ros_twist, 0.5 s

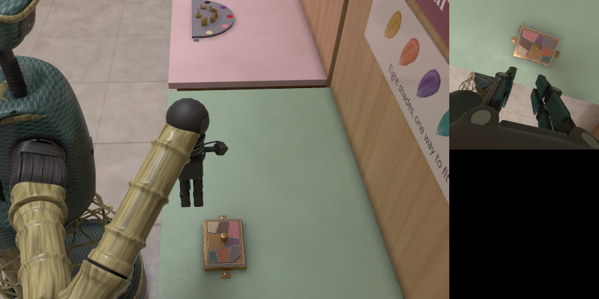R 446 -427 196, 0 0 -100, -20 -98 0, 40. Base. Camera 332 -1133 1052, 19 68 -71, 97 -25 1

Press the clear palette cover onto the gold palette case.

finished: true
